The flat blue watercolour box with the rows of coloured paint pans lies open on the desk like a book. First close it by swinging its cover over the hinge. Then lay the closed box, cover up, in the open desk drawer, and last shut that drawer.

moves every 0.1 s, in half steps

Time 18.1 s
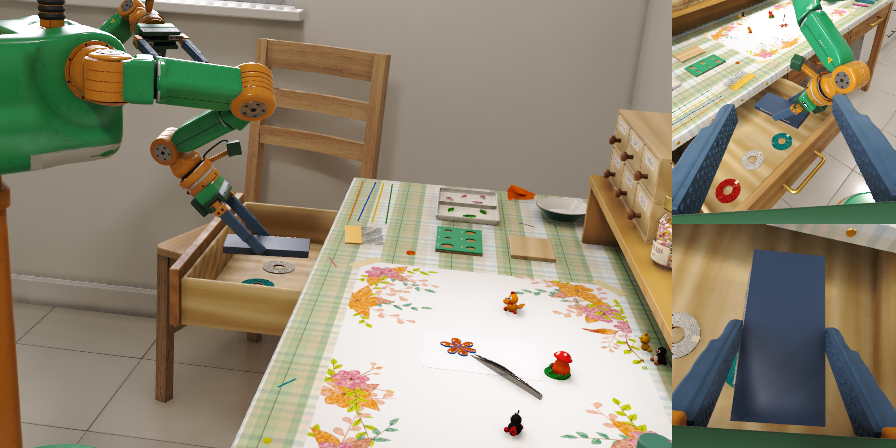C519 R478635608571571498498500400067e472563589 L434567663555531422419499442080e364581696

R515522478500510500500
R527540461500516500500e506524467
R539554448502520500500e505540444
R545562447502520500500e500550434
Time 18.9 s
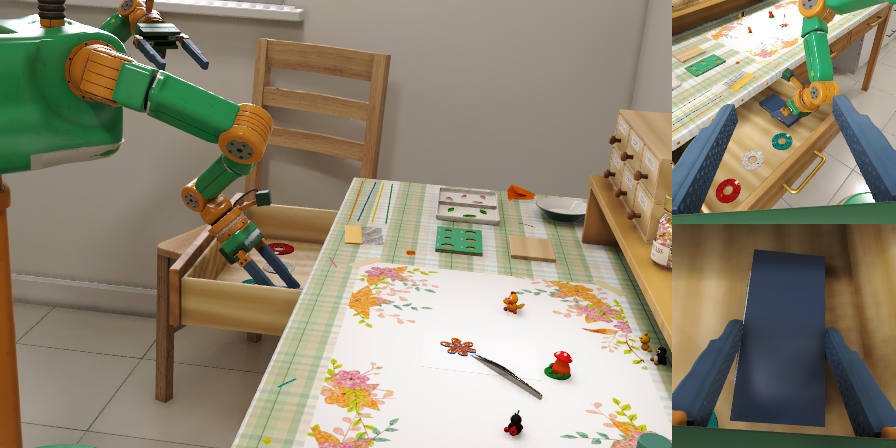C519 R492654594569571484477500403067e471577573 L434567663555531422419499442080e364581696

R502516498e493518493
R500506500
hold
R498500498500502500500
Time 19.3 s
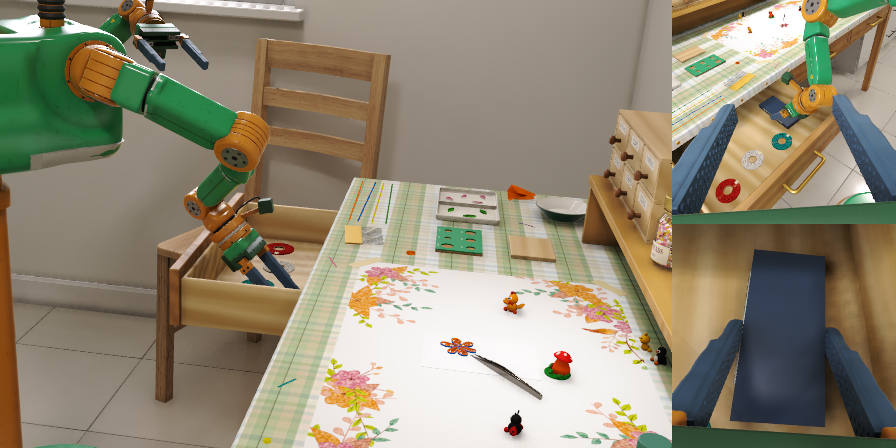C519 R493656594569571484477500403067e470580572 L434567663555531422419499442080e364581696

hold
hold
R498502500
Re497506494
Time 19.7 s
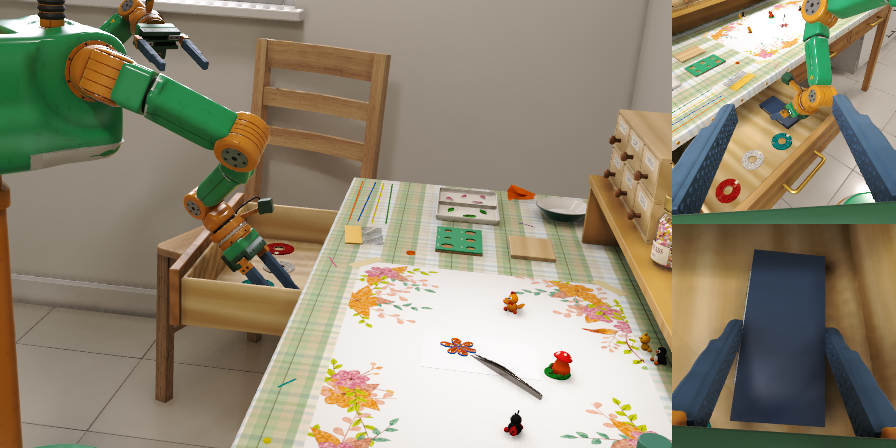C519 R493656594569571483476500403067e470580572 L434567663555531422419499442080e364581696

R498504500
R500506498
hold
hold
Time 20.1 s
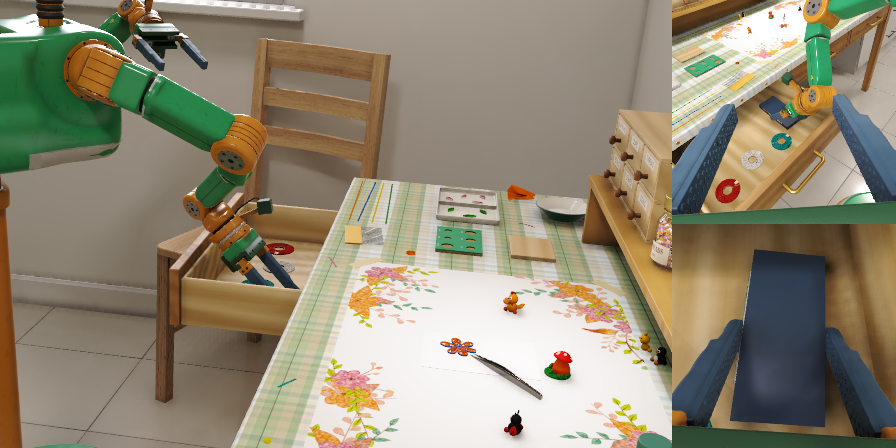C519 R493656594569571484476501403067e469581571 L434567663555531422419499442080e364581696

hold
R500506498500500502513
hold
hold
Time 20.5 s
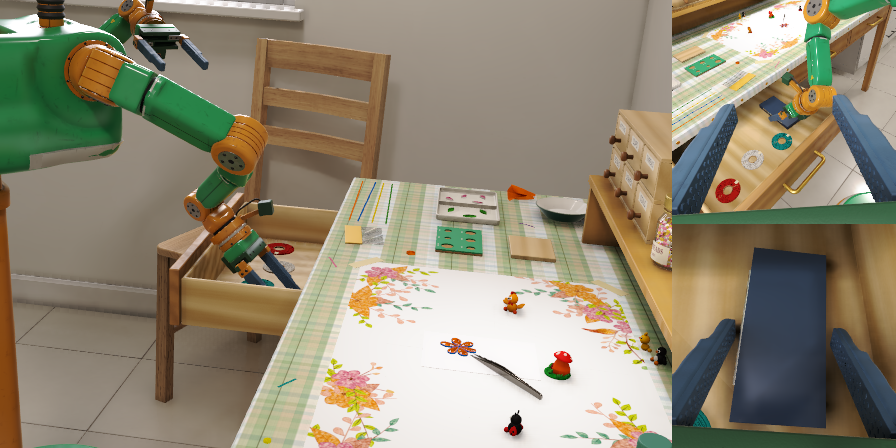C519 R493657594568571484476501403080e469581571 L435567663555531422419499442080e365581696

R498500498
hold
hold
hold
hold
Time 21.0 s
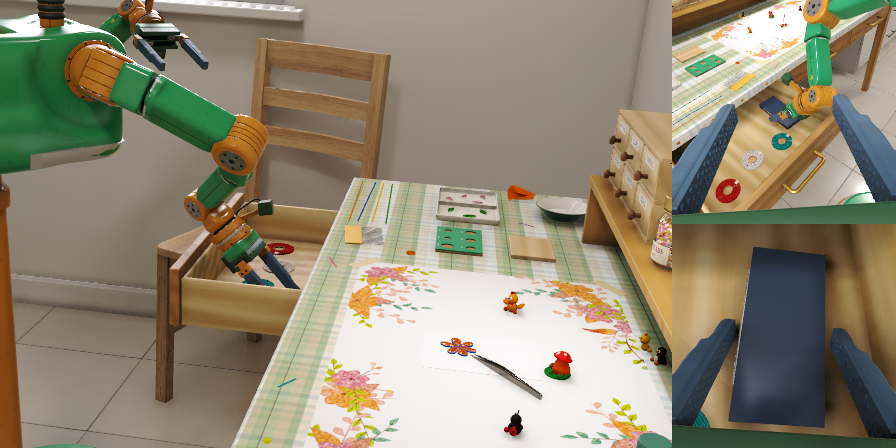C519 R493657594568571484476500403080e469581571 L434567663555531422419499442080e364581696

R498490500
R494478503500498498500
R486458512498496498500
R479442524499492496500
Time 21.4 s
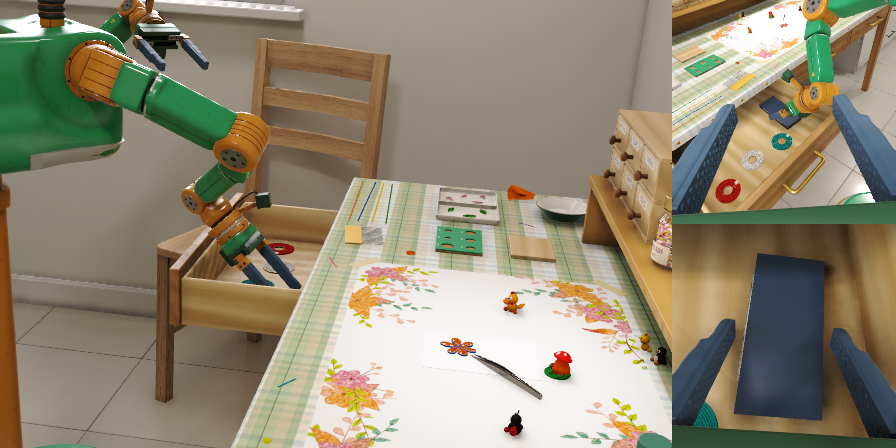C519 R491653595569571484478500403080e470579571 L434567663555531422419499442080e364581696

R471432539499488496500
R461430556500482498495
R453434571500478498500
R450442578500476498483
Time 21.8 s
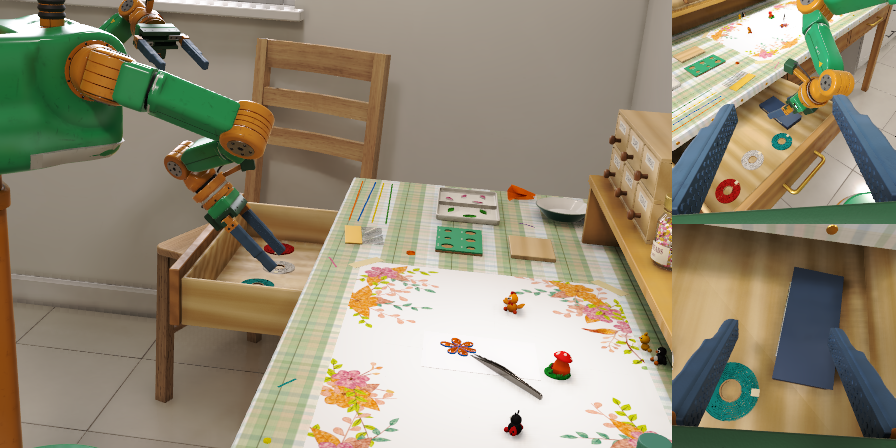C519 R483638606571570493490500401075e471576577 L434567663555531422419499442080e364581696

R447450584500476500500e491490575
R445456588500474500481e487472589
R443460590500472500500e478456598
R440464591502470500478e468448595
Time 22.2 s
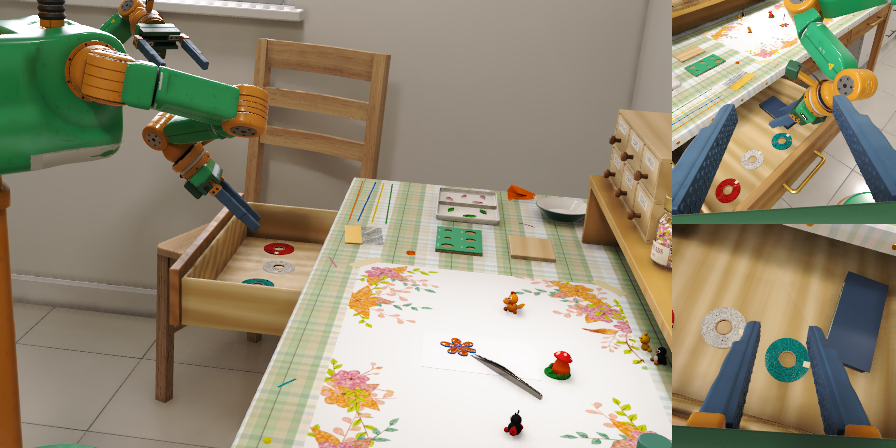C519 R472629624572569505508500400038e468571594 L434567663555531422419499442080e365581696

R438470591502470500500e459442590
R436476591502470502482e449438582
R434484593502470502500e442444573
R434492593502470502500e442470559
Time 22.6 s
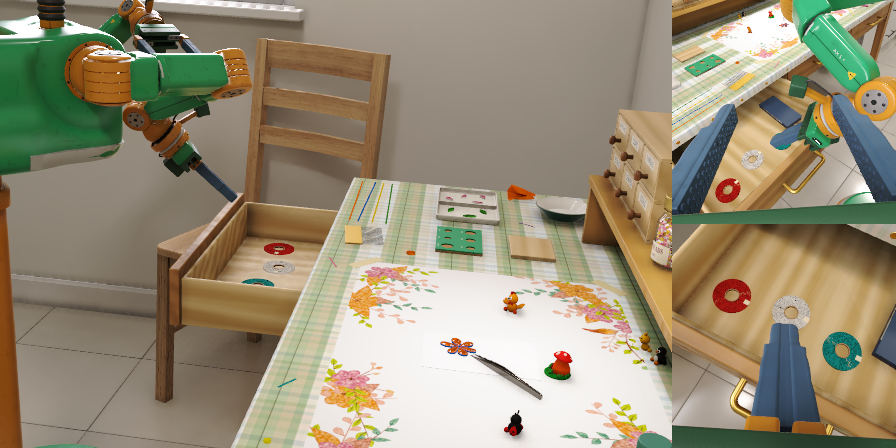C519 R460624643569569520528500404000e458559612 L434567663555531422419499442080e365581696

R435504589502470502500e451504540
R435516583501472504500e458520531
R443534571501474504500e459536525
R454550561501478504500e468550514
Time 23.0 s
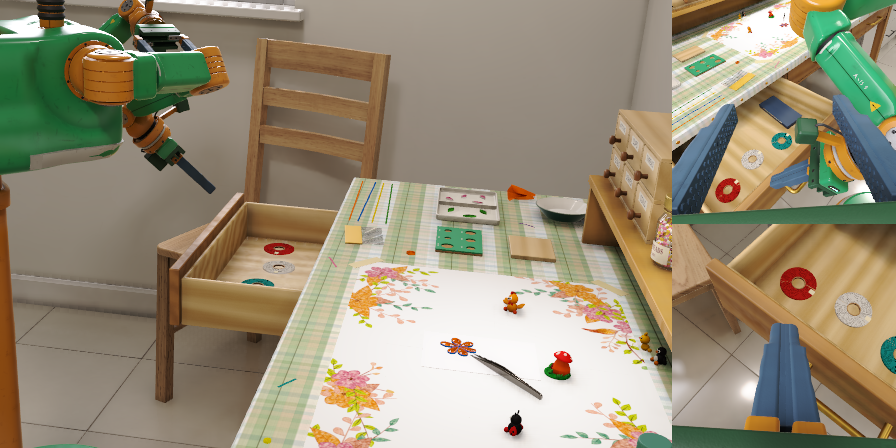C519 R447627660564570531545499411000e448562620 L434567663555531422419499442080e365581696

R471564541502484502500e476568501
R483572524502490502500e483574490
R493564509502494502500e492562483
R498546502e498544484
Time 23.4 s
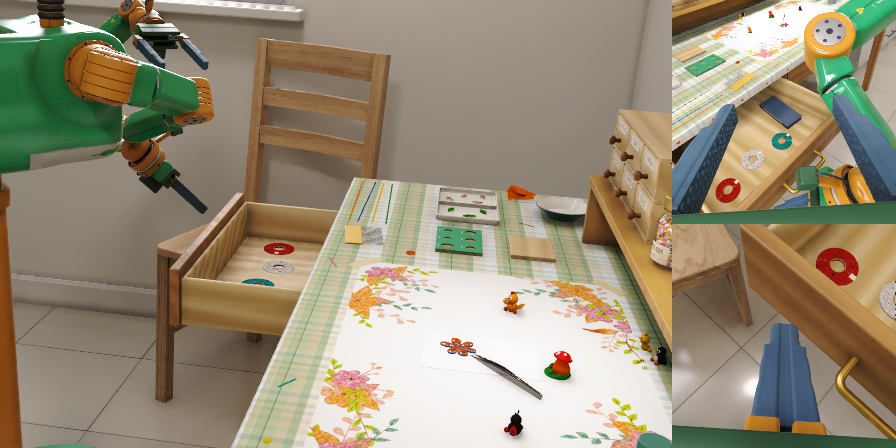C519 R444639667561571535551499414000e443576619 L434567663555531422419499442080e365581696

R500524500e501524488
hold
hold
R500500498
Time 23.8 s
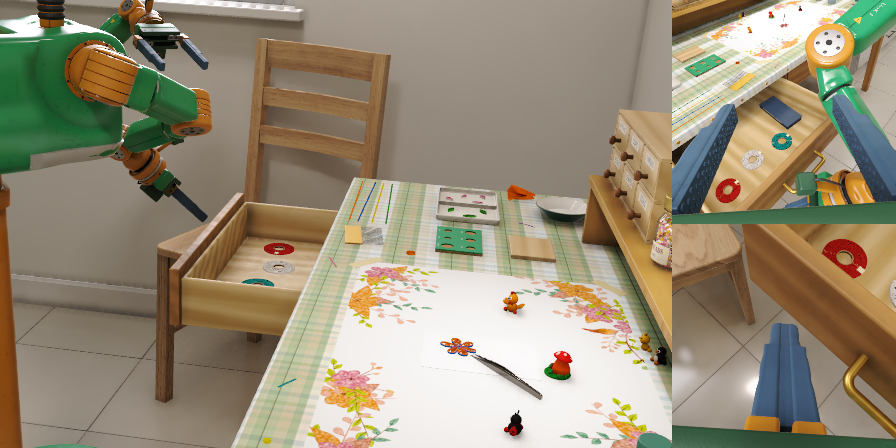C519 R444644667560571536552500414000e443579618 L434567663555531422419499442080e365581696

hold
R508504497500498500500
R517508496e511508489
R529512496502498500500e518514482
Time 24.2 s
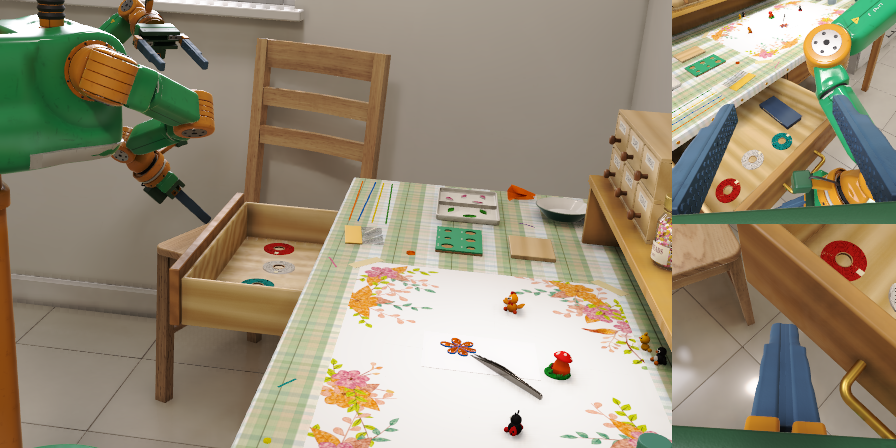C519 R446645667560571537552500415000e444580617 L434567663555531422419499442080e365581696

R537516495e523512481
R543512493
R549506494502502498500
R560502491503504494500
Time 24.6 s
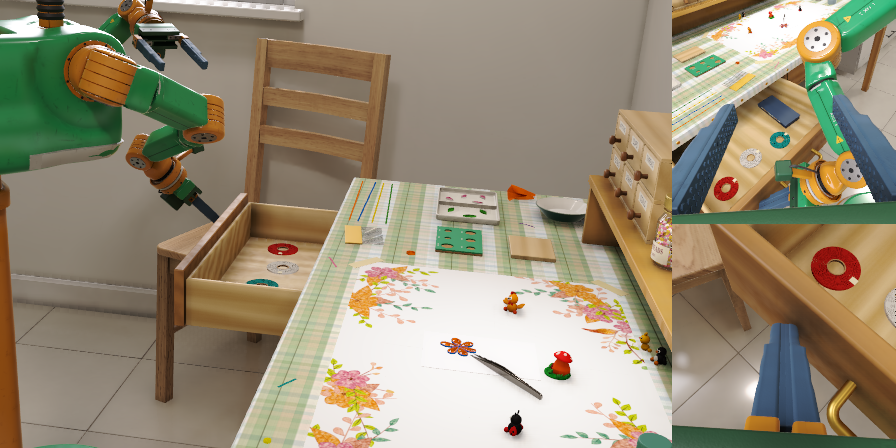C519 R455647666560570538552501415000e450581613 L434567663555531422419499442080e365581696

R576502487505506491500
R591500485505508489500
R599500484505510489500
R607500481506510487500
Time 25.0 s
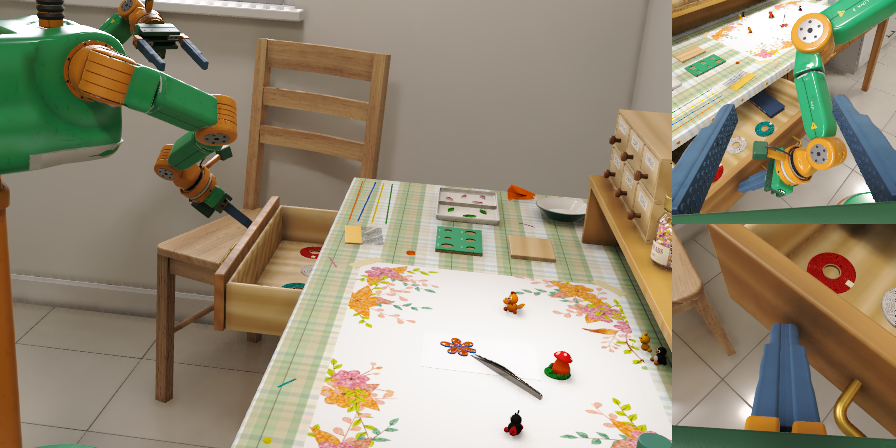C519 R474647664567564537548501412000e456580608 L434567663555531422419499442080e365581696

R609498479508512485500
R609498481508512485500
R611498482506512485500
R609498481506510487500e506516481
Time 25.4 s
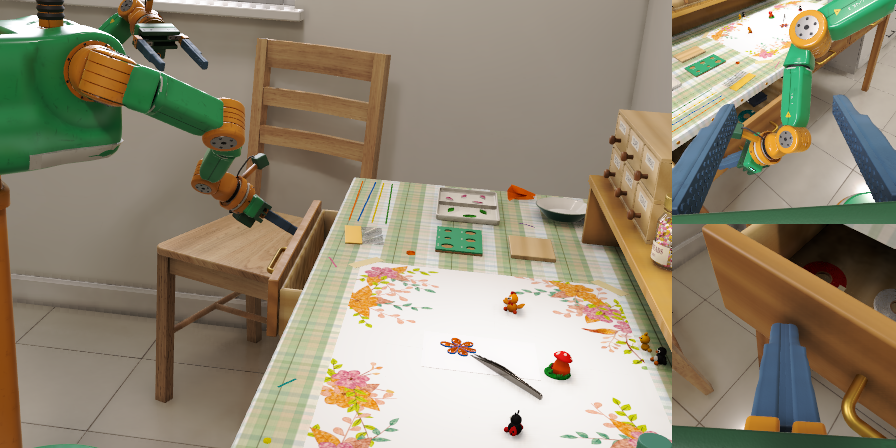C519 R493647661574557536543501410000e459581603 L434567663555531422419499442080e365581696

R599498480506510487500
R587498481503508490500
R574498485503506492500
R558498487
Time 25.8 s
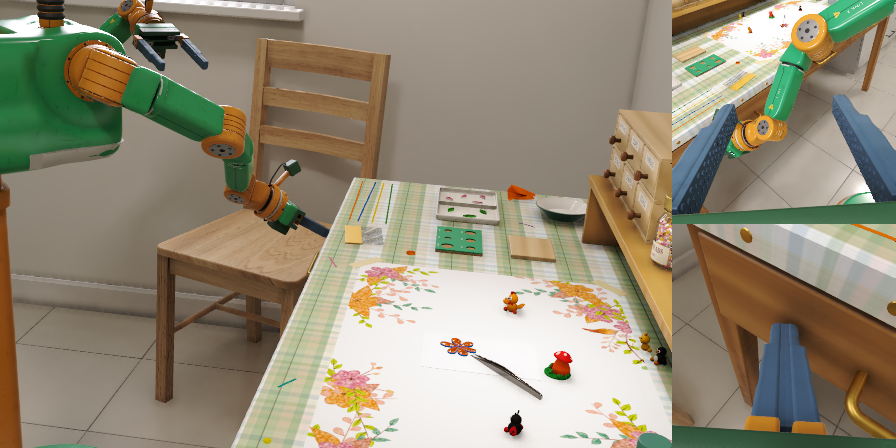C519 R513647658580550533538501408000e460583600 L434567663555531422419499442080e364581696

R543498491
R533498492
R525498493
R517498494
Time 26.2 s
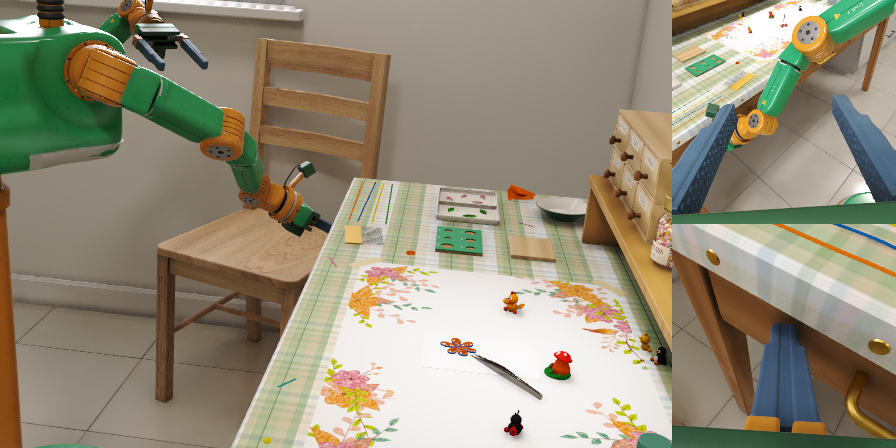C519 R519647657580550534539501408000e459584600 L434567663555531422419499442080e364581696

R513498496
hold
hold
R505498495
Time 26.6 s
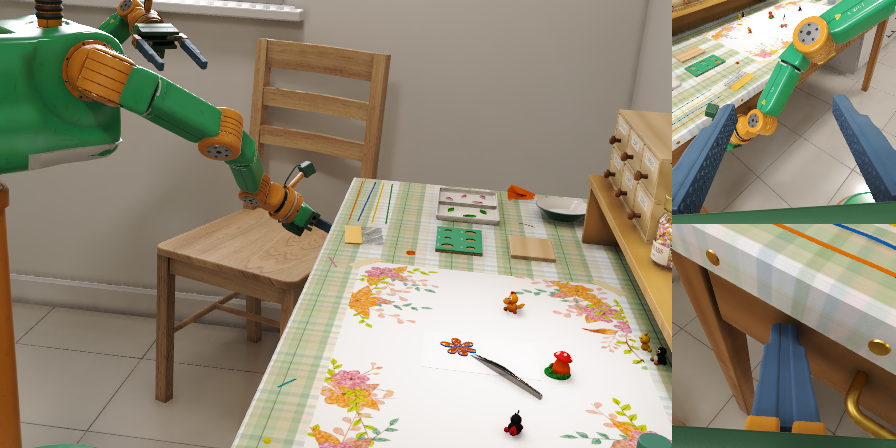C519 R519647657580550533538501408000e459584600 L434567663555531422419499442080e365581696

R493496495500500498514
R475492493500500500500
R457486487498500502540
R439476490498498504540
